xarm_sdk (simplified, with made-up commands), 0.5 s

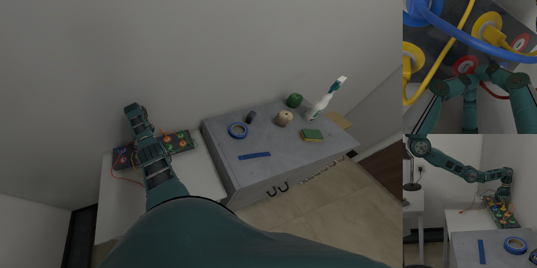R 617 222 75, 0 52 -86, -4 86 52, 8, tips 0 5 149, 13 8 153, -14 8 153. Base. Camera 101 -18 740, 59 -14 -79, -23 -97 0
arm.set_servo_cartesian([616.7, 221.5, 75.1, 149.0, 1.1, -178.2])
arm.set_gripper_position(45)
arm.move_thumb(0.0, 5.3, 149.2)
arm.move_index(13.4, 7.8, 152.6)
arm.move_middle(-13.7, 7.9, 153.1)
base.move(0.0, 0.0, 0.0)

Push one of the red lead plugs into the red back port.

arm.set_servo_cartesian([615.6, 220.9, 71.9, 149.0, 0.8, -178.2])
arm.set_gripper_position(0)
arm.move_thumb(0.0, 4.3, 149.1)
arm.move_index(5.4, 2.7, 148.6)
arm.move_middle(-4.5, 2.8, 148.9)
